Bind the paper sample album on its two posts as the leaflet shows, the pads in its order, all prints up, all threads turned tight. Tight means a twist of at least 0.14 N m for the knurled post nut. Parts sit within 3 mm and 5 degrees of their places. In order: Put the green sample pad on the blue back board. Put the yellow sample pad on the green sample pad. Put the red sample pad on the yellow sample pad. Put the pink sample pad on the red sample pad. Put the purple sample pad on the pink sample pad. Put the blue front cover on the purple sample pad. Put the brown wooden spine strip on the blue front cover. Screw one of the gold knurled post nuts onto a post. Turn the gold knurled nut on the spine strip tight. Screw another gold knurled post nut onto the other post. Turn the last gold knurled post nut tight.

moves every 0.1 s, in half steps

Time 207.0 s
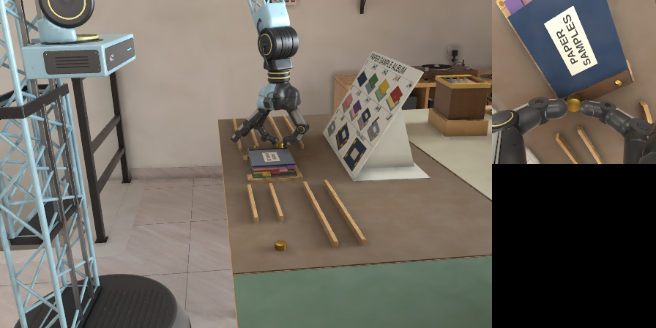C520 R516601573501600500409501542017t500479656i530626655m500519659r470626655e476432614

Rm500501500
R498504500500498502500t500497501m500503500
Rt500493501m500507500
Rt500492502i500499501m500508500r500499501
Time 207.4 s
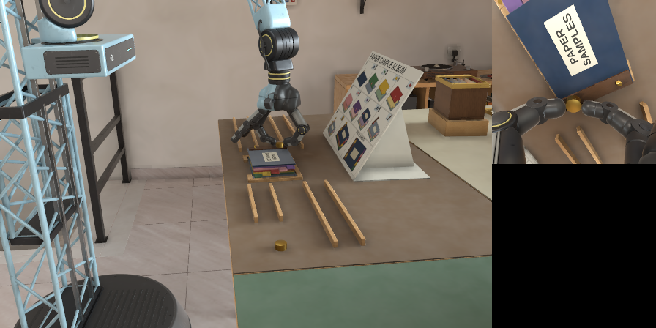C520 R516602573500600500409500542024t500475656i530626655m500522659r470626655e476432614

Rt500495502m500505501
Rt500498501
Rm500500501r500499501
Rt500501500
hold
R500500498500496500500
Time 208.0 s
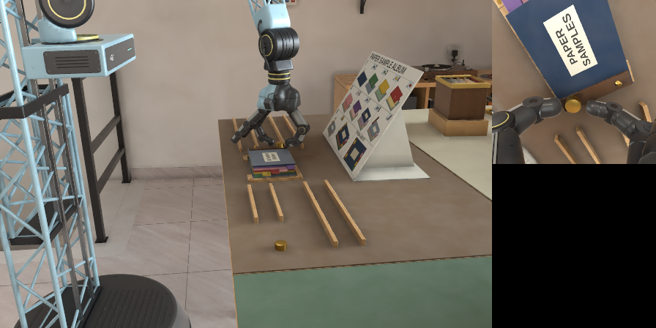C520 R515602573500600500409500541033t500471658i530625656m500527660r470625657e476432614

R500500498500466500500
R500500498500428500500
R501500498500408500500
R501500498500402500500
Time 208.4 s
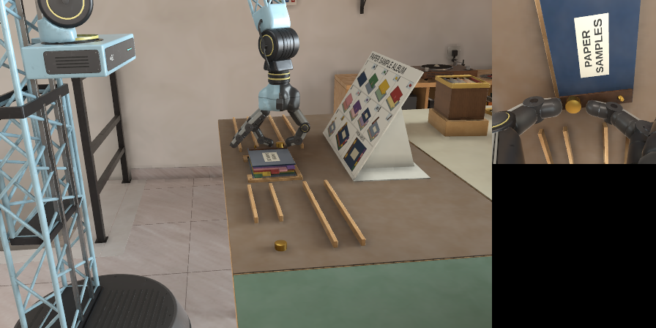C520 R515602573500600500400500501032t500471658i530625656m500527660r470625657e476430608

R501500498500402500500
R500500498500408500500
R500500498500440500500
R500500500500476500500
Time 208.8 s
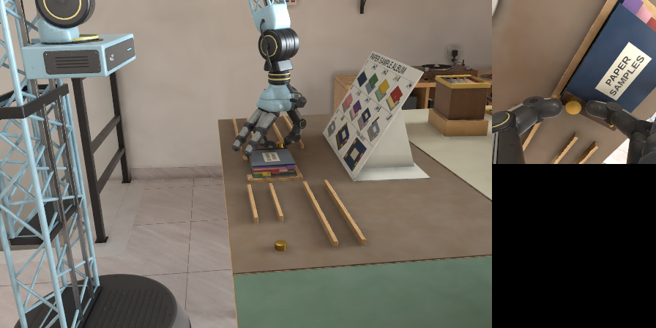C520 R516602572500600499418500443032t500471658i530625656m500527660r470625657e476427599

hold
hold
R498498500t500501500m500499500
R498496500t500504500m500495500
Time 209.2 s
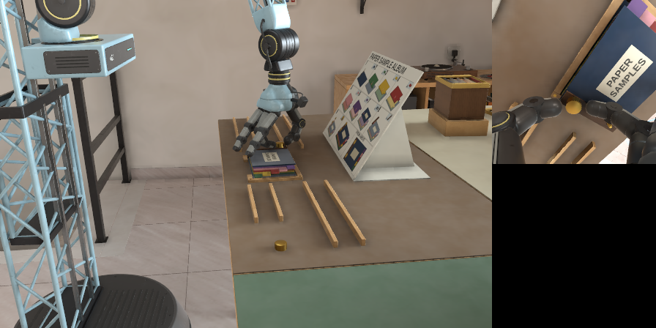C520 R516602572500600500419500442032t500471658i530625656m500527660r470625657e476427598

hold
Rt500504500m500495500
Rt500503500m500495500
Rt500503500m500495500
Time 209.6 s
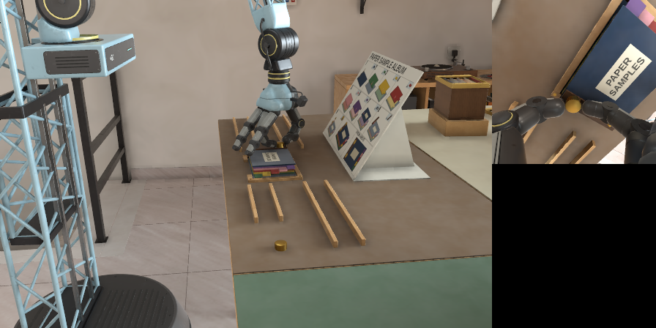C520 R515602572500600500418500442022t500476658i530625656m500521660r470625657e476427598

Rt500503500m500495500
Rt500504500m500500499
Rt500504497i500497503m500490495r500497503
Rt500510493i500493506m500480488r500493506
Rt500513492i500501499m500476486r500502498
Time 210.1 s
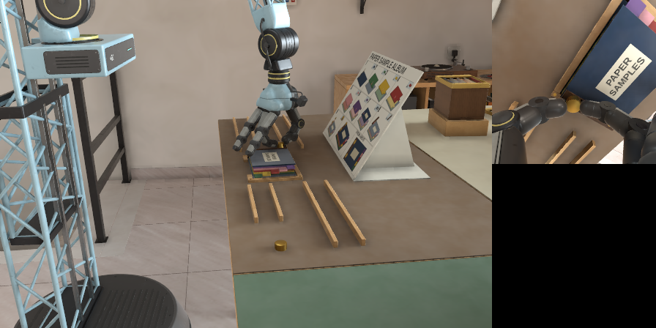C520 R515602572500600500418500442016t500478657i530623659m500517659r470622659e476427598

hold
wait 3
Ri500501499
hold
hold
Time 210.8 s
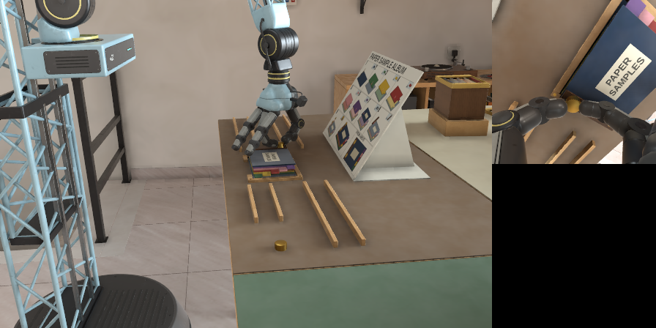C520 R515602572500600500418500442015t500479657i530626655m500517659r470626655e476427598

hold
hold
R500500500500538500500
R500502500500578500500
R500502502500596500500
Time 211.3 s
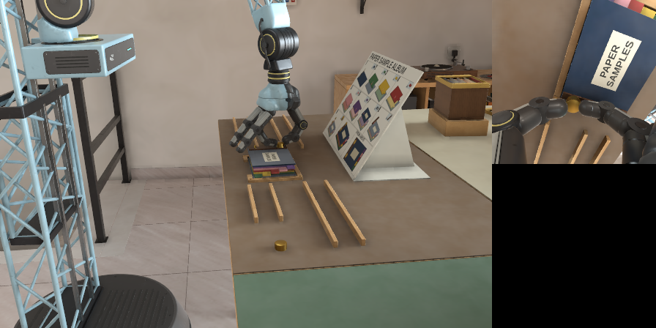C520 R515601572500600500404500473015t500479656i530626655m500517659r470626655e476428602

R500502502500598500500
R500504502500598500500
R500504502500592500500
R500502502500560500500
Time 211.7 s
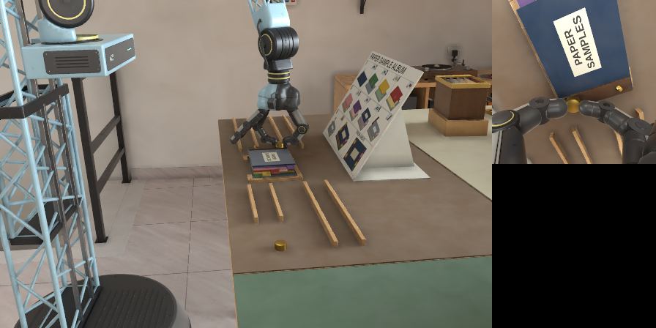C520 R515602573500600500407500537015t500479656i530626655m500517659r470626655e476432613

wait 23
Rt500508496m500484492
Rt500502499m500495498
Rt500499500m500500501
Rm500501500
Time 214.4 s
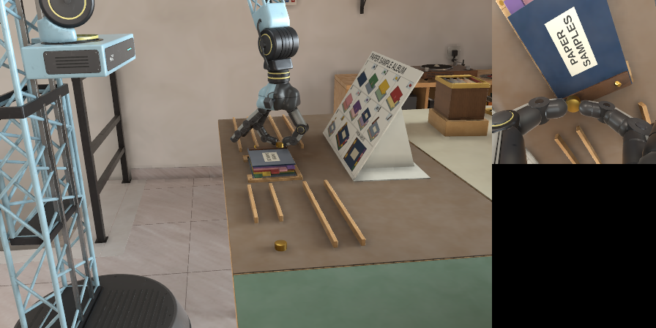C520 R515601573500600500409500541017t500478656i530626655m500518660r470626655e476432615

Rt500499500
Rt500499500m500501499
Rt500496500m500503499
R500502500t500492501i500499501m500508500r500500501
Rt500490501m500509500r500499501
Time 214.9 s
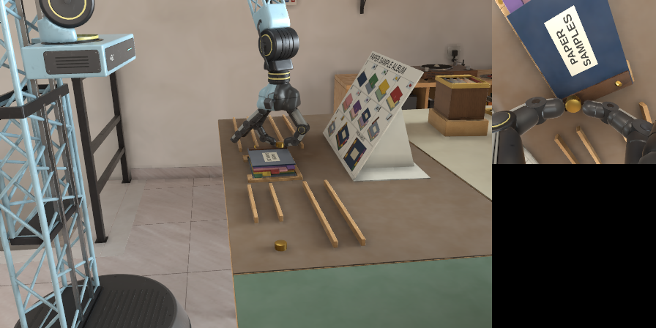C520 R516602573500600500409500541027t500473657i530626656m500523659r470627655e476433615

Rt500495501m500506501
Ri500499501
Rt500501501r500503497
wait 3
Rr500503497
hold
hold
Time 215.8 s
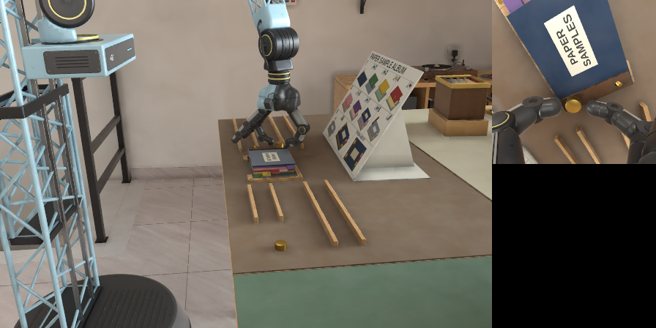C520 R515602573500600500409500541034t500470658i530625657m500528660r470623659e476433615

R500500498500460500500r500502498
R500502498500418500500t500502499i500498502m500497499r500501499
R501502498500394500500t500501500i500499500m500499500r500502498
R501502498500396502500t500503499i500497502m500496499r500501499
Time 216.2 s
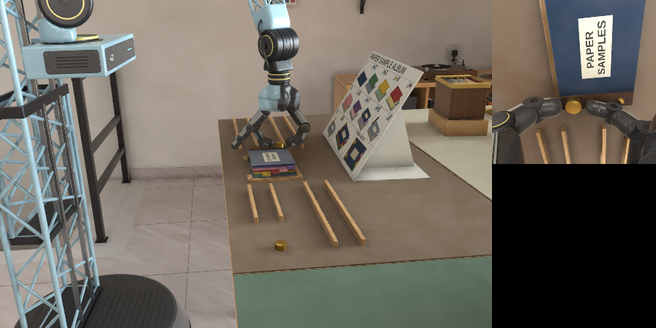C520 R516602572500600500400500495032t500471658i530624658m500526659r470622660e476430608

R500500500500430500500t500500501i500501499m500500501r500504496
R500500500500472500500
hold
Rt500499500m500501500
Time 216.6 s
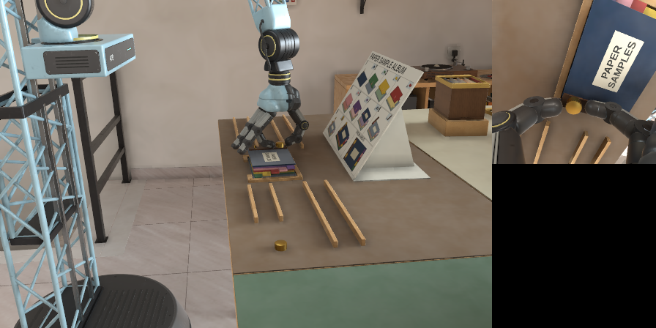C520 R516602572500600500407500464031t500472658i530625657m500526660r470621660e476429603

Rt500501500m500498500r500503497
R498498499t500505500m500495500
R498496500
Rt500505500m500495500r500504496
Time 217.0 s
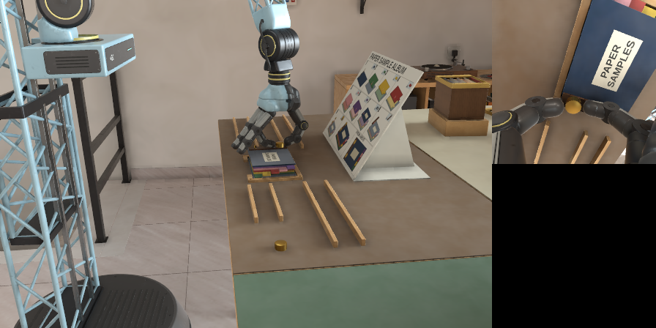C520 R515602573500600500406500465025t500475658i530625657m500522660r470620661e476429603

Rm500495500
Rt500503500m500495500
Rt500499499m500499500
Rt500504497i500497503m500491495r500503497
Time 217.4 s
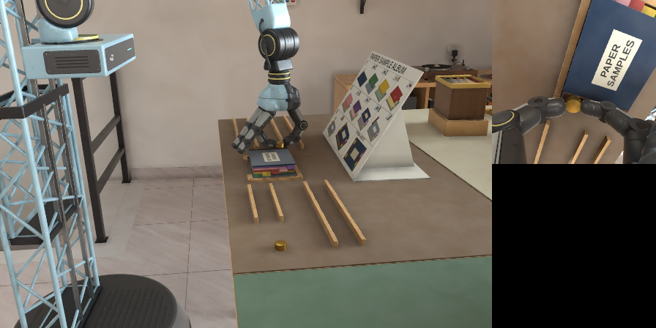C520 R515602573500600500406500465020t500476658i530625657m500519661r470620661e476428604

Rt500511493i500493506m500481488r500499500
Rt500516491i500493506m500474483r500496503
Ri500492506m500476485r500495504
Rt500516492i500507494m500474485r500506495
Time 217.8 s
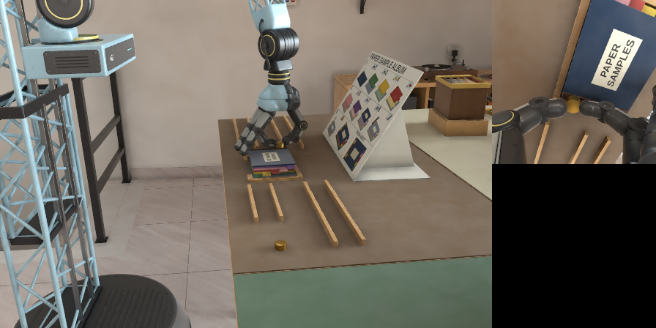C520 R515602573500600500406500465015t500479657i530617664m500517659r470612668e476428603

Rr500506495
hold
Rm500474484r500506495
Rr500506495
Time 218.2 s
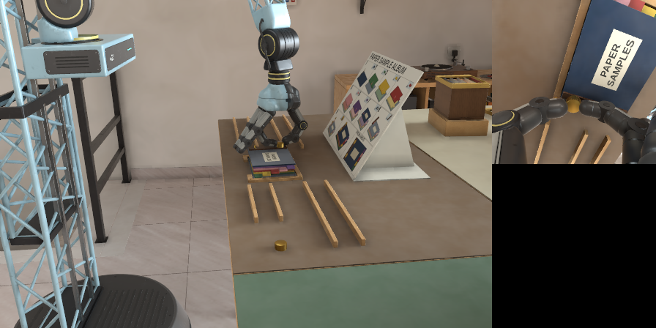C520 R515602573500600500406500465015t500479657i530626656m500517660r470616665e476428604

hold
Rr500506495
hold
hold
